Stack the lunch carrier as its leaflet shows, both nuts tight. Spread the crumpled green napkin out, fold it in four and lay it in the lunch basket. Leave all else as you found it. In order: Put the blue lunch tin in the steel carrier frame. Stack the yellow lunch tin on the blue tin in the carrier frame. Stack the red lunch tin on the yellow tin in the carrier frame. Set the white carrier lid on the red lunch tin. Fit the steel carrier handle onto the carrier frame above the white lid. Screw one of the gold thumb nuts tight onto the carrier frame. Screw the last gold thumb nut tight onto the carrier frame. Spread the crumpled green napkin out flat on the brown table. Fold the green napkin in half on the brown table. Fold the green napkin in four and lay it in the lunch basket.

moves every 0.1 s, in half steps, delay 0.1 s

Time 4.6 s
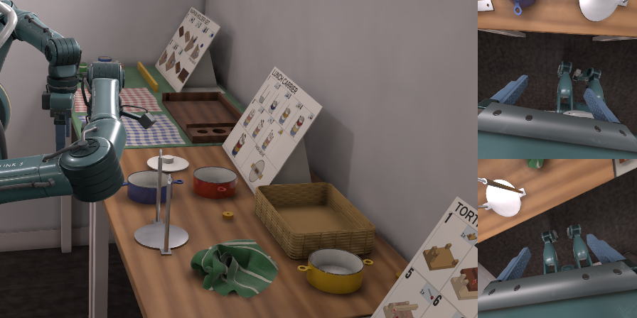C520 R444652603499600500513500401110e452614530 L411655663501600500514500401110e362598721

hold
R500496500 L500496500
R500484500e500484500 L500484500e500484500
R500470500e500468500 L500470500e500468500
R500456500e500456500 L500456500e500456500
R500446500e499452502 L500446500e498452499
R500446500e499450502 L500446500e498452499
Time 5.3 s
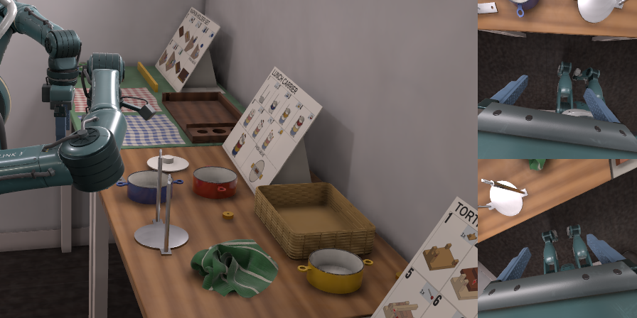C520 R444645603499600500513500401110e451606530 L411648663501600500514500401110e362590721

R500452500e500454500 L500452500e498454499
R500456500e500456500 L500456500e500456500
R500458500e500458500 L500458500e500458500
R500460500e500458500 L500460500e502460501
R500458500e500456500 L500458500e500456500
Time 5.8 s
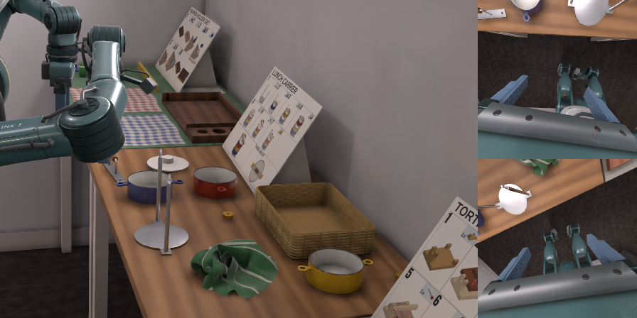C520 R444633603499600500513500401110e451594530 L411635663501600500514500401110e362578721

R500456500e500456500 L500458500e500456500
R500456500e500456500 L500456500e500456500
R500464500e501462498 L500464500e502460501
R500478500e501472498 L500478500e503468502
hold
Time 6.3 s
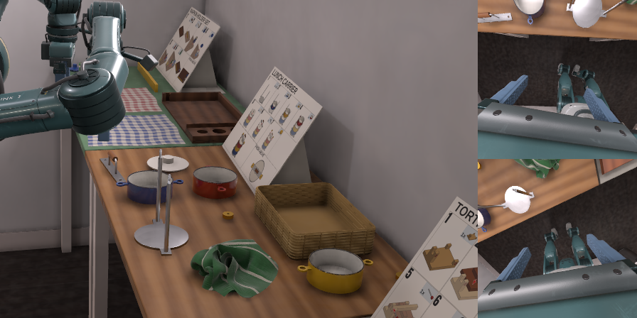C520 R444622603499600500513500401110e452584530 L411625663501600500514500401110e362568721

hold
hold
hold
hold
B502500502
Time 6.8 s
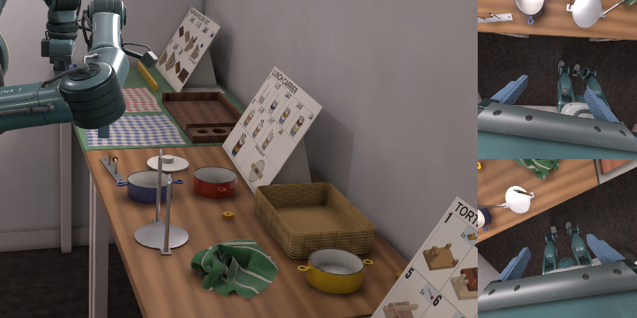C520 R444622603499600500513500401110e452584530 L411625663501600500514500401110e362567721

B508499511
B519499526
B531498542
B542498555
B549498565
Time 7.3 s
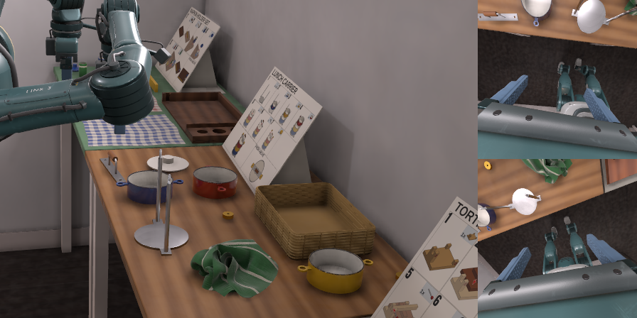C520 R454622613500600500524500403110e469584541 L415625670501600500525500403110e360567722

B555499572
B557499575
B556499575
B552499570
B547498563
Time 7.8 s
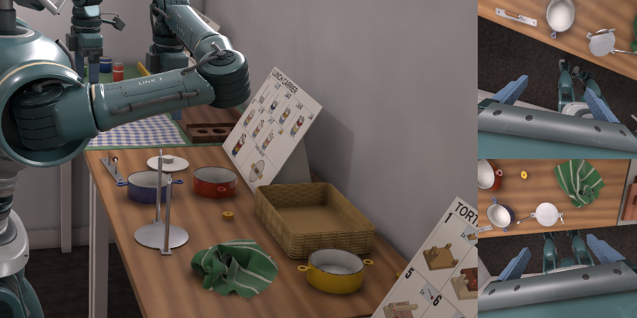C520 R474622643499600499548500412110e507584577 L421625688501600500549500413110e354567724

B539498553
B529499539
B518499524
hold
hold
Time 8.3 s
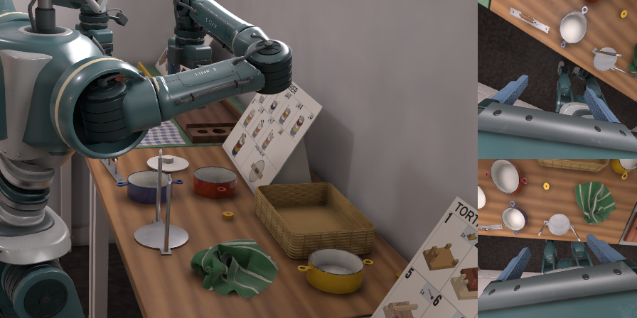C520 R480622659499600499559500419110e521584598 L423625697501600500559499420110e352567724

hold
hold
hold
hold
hold
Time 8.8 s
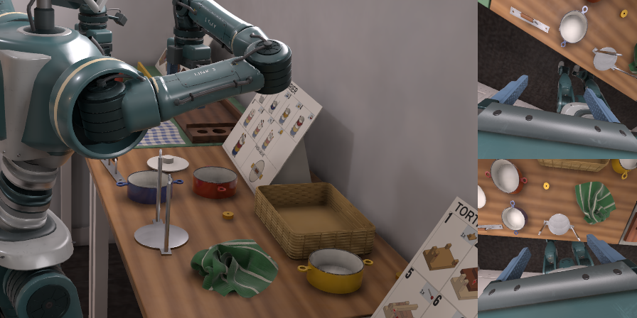C520 R480622658500600500558500419110e521584597 L422625696501600500559500419110e352567724

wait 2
L501500503500498500500
L500498507499496497500
L498496513498492496500e484514499
L496496517496490495500e479516496
L497496519497488493500e477518494
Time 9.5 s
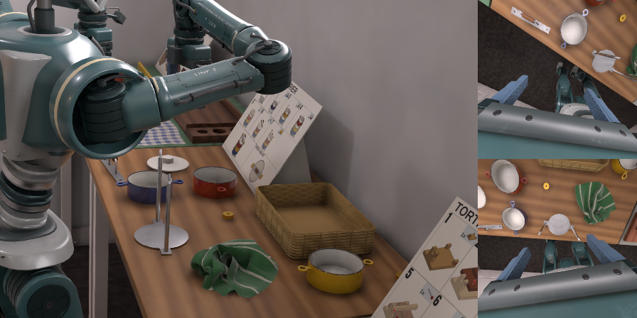C520 R480622658500600500558500419110e521584597 L422624698503600499563497423110e349570723

L497494522497488493500e475526498
L498494525496486492500e474532499
L498496528494484491500e473540501
L498498528492484490500e474546502
L499500526489486491500e478550504
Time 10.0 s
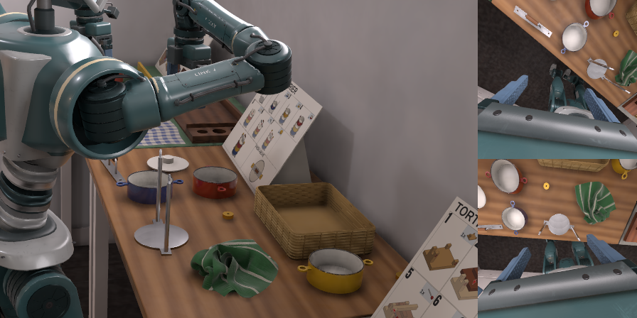C520 R480622658500600500558500419110e521584597 L421623705511599495572488432110e342579723

L500502524488486489500e481554504
L504506522488488489500e486560507
L508508520488490489500e498562511
L513510516487492491500e507562514
L520510513487496494500e515562517
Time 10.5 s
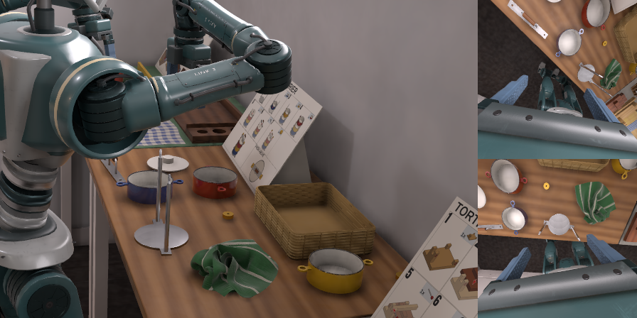C520 R480622658500600500558500419110e521584597 L423624711522596485577473442110e340595726

Re498500499 L523512508489500495500e527558521
L530512506489502495500e535554523
L536510500491506496500e543548526
L538512497493510500500e554540527
L542508492497512501500e561532527
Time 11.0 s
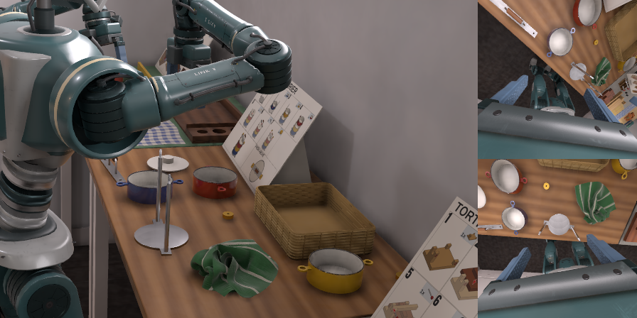C520 R480622658500600499558500419110e521584597 L431628712524594475574466442110e350608732

L543506490501512503500e567522526
L544502488502514504500e568510524
L544500488506514506500e572496522
L542498487509514508500e569486520
L537496488512514508500e565480515
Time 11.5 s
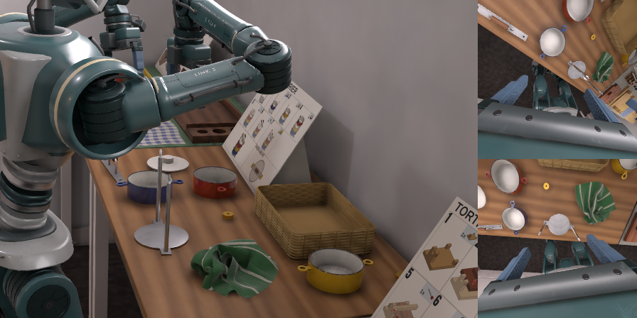C520 R480622658500600499558500419110e521584597 L442628709516596475568471433110e368610738

L534494489514514507500e563474511
L532494492516512508500e559470508
L528492495516510508500e554466505
Re500502500 L524492497516508508500e547468502
L521492497517506507500e540468501
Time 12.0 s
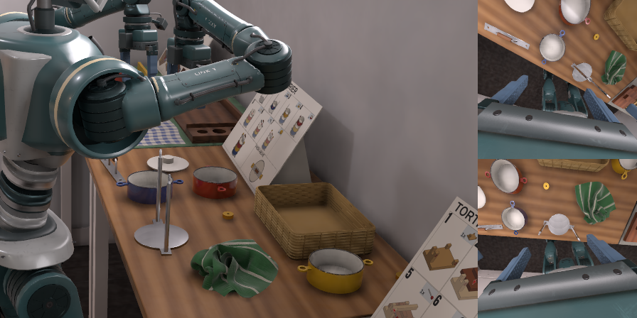C520 R480622658500600499558500419110e521584597 L450627707506599487562486423110e383602740

L517492499516506506500e536468497
L514492500514504504500e526470498
L511494502511504505500e524478497
L509494501509502504500e518482498
L504498501e508490498
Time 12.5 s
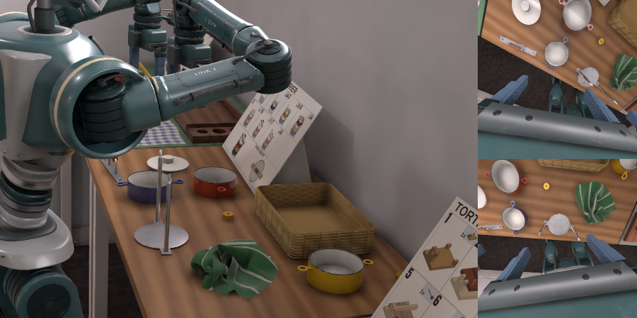C520 R480622658500600500558500419110e521584597 L453625707501600499559498420110e390596739

hold
L500498500500500500500
hold
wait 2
R524512492500524500460e505484472 L503526495500506500460e496496502
R554524484500550500460e514486447 L508554491500510500460e497502501
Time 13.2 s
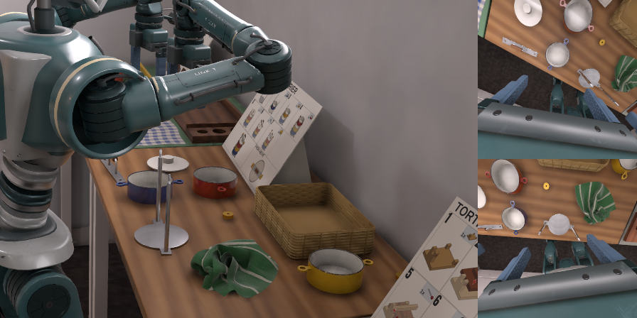C520 R480622658499600500558500418110e521583596 L454625707501600500559499420110e390594739

R583536474502574501460e522502431 L513584485500514500460e503520499
R599544468500588500460 L518602481500518500460
R604548466500594500460 L519616479500520500460
R598546469500592500460 L519620479500520500460
R576536476501572498460 L519620479500520500460
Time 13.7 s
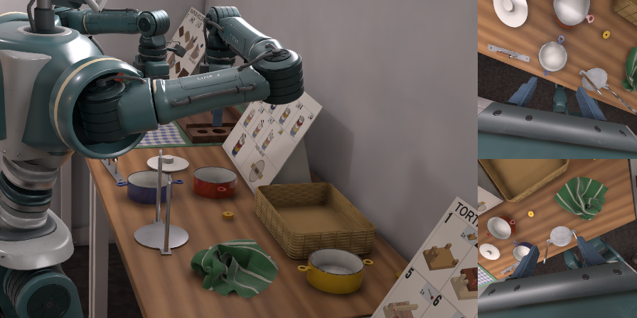C520 R503632650499600500489500401066e526587578 L457650702500600500547500412068e393604739

R553524482501550498460 L519618479500520500460
R528512490500526500464 L518612481500520500461
L517600482500518500500
L512574486501512498500
L508546491501508498500
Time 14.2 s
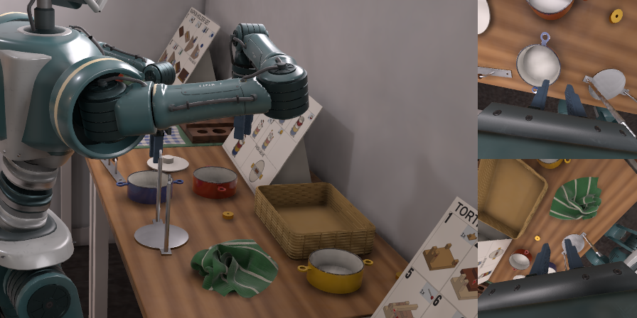C520 R512637647499600500459500409021e527588574 L462678697499600500531501405023e399617737

L503524495
hold
hold
hold
hold
L499524502498498499500
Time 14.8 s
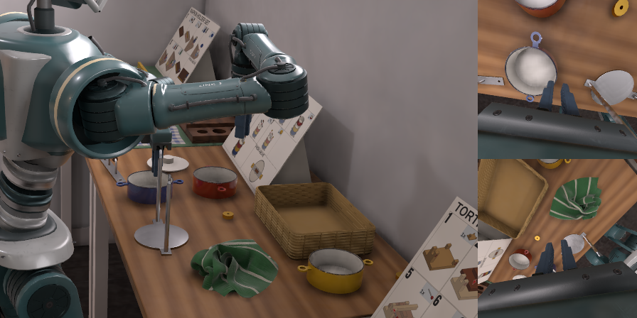C520 R512637647500600500459500409016e527588574 L462683697500600501529501404016e400618736

L496546502
L493558503497498501500
L497556501
L500550500
L500542500
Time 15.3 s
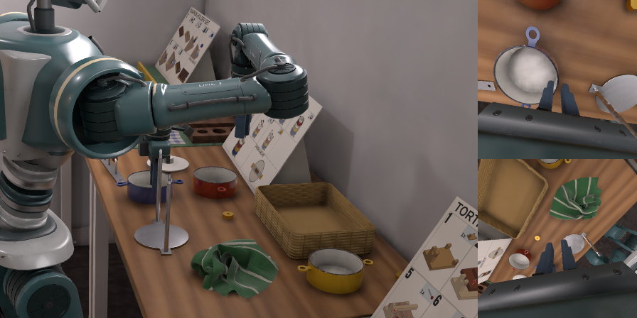C520 R512637647500600500459500409016e527588574 L462695697500600499530499405016e399624735

L500524500
hold
hold
L500500500500498500484
hold
